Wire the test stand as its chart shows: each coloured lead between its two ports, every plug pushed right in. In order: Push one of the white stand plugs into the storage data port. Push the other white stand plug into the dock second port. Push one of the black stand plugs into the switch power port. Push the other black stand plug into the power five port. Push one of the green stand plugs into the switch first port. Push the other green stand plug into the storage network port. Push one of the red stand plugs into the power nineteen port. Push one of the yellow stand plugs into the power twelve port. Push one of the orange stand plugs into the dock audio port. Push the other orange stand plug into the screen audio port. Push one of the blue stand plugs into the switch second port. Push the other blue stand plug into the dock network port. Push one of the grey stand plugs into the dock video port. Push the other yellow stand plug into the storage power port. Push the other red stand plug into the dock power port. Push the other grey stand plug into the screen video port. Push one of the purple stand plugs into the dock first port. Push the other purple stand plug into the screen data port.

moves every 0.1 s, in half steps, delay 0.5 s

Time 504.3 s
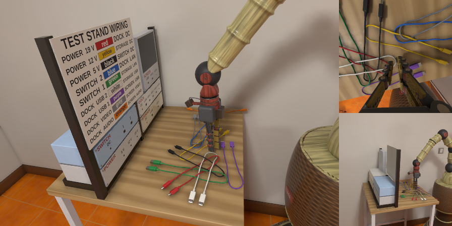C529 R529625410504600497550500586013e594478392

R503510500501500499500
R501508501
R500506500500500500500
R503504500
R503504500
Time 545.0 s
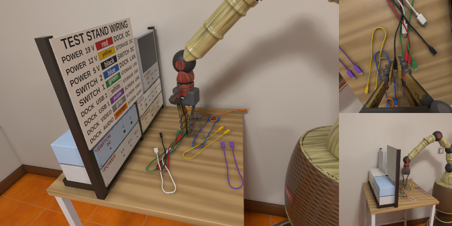C529 R509618431499600501420499559010e584483401

R505520431497542500500
R502524442497536500500
R497526454497528500500
R498524464499520501500
R499520474500514500500
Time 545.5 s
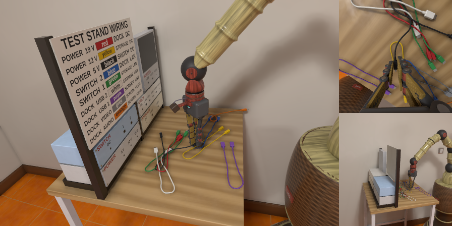C529 R515620409500600501459499591010e590479390

R498514483500510500510
R498506491499506501508
R500500497
hold
hold
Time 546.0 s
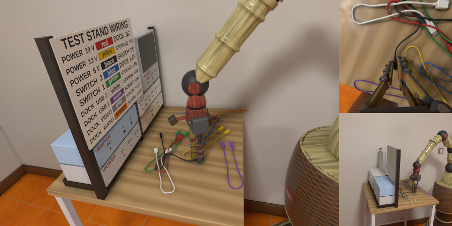C529 R514627397500600501482499598010e586482386

hold
hold
hold
hold
hold
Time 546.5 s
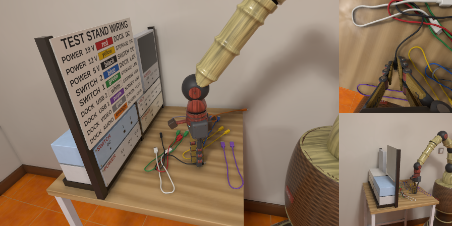C529 R514628396500600500484500599015e585482386

R503496503
hold
hold
R501498501
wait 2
R501496501
hold
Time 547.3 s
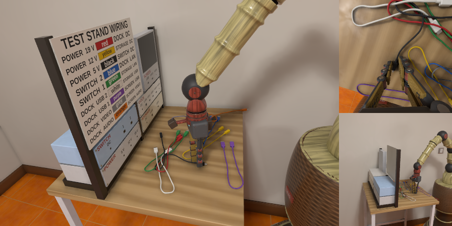C529 R514628396500600500484500599018e585482386

R501490501500496500496
R500478500500490500500
R500464497500478500500
R497458494500460500500
R493458490500444500500
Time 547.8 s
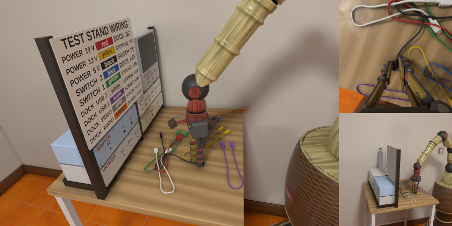C529 R514628396500600500484500599018e585482386

R488460484500430500500
R484460482500422500500
R484464479500420500500
R483468478500418500500
R480474475500418500500
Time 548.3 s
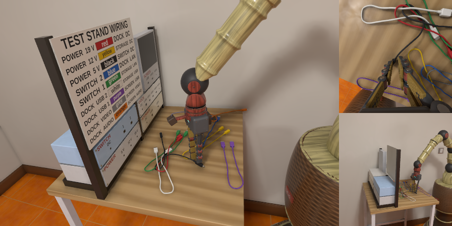C529 R513621395500600500464500593014e589479385

R480478475500418500500
R480486475500418500500
R479490473500418500500
R479492473500418500500
R479494473500418500500
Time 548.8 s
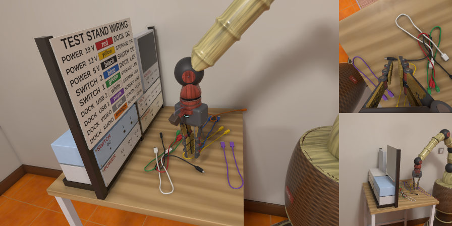C529 R508613390500600500412500547014e590478383

R479498473500418500500
R478500472499418501500
R479502470497418500500
R478502472500418500500
R478506472500418500500
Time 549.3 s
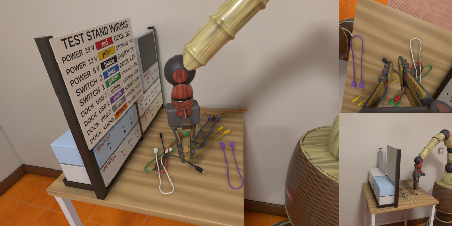C529 R502610382500600501403501475014e586479380

R478508472499420501500
R478510472499422501500
R478514472499424501500
R480520475500432500500
R486524481500442503500
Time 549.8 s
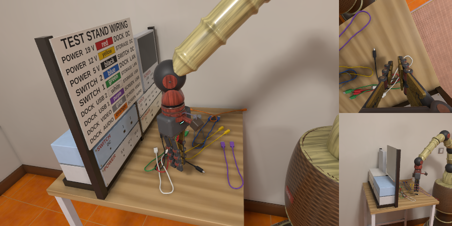C529 R496611375501600501445501416014e580482377

R491526487500454503500
R496528493499466501500
R497528497
R500524500
R501512501
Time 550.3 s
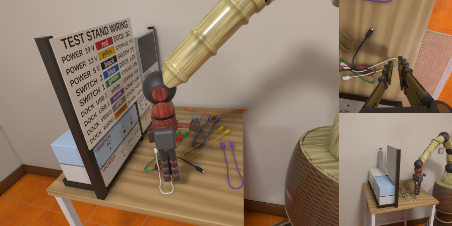C529 R490615368501600500503500400014e575485375

hold
hold
hold
R503498503
R501502504
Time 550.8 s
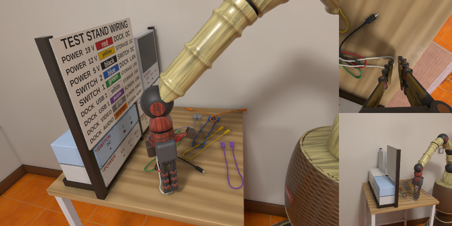C529 R488624366501600500528500404014e570489373

R501506504
R500508506
R500508506
R501508504
R503506503
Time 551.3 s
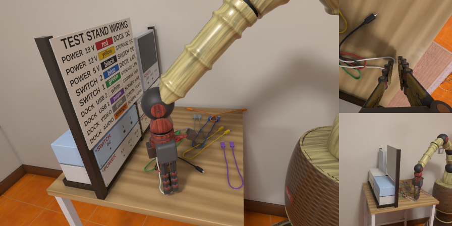C529 R488624366500600500528500404014e570489373

R503506503
R503506503
R501506501
R503504500
R503504500
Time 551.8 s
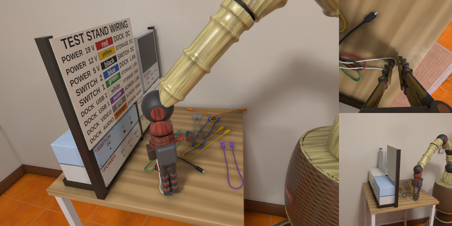C529 R488626367500600500528500404014e569491374

R504504502
R503504503
R501504501
R501496501
hold
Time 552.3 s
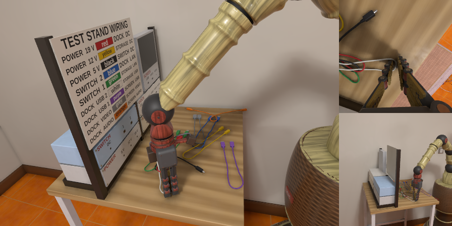C529 R488629367500600500528500404014e568492374

hold
hold
hold
hold
R501498501501500501486
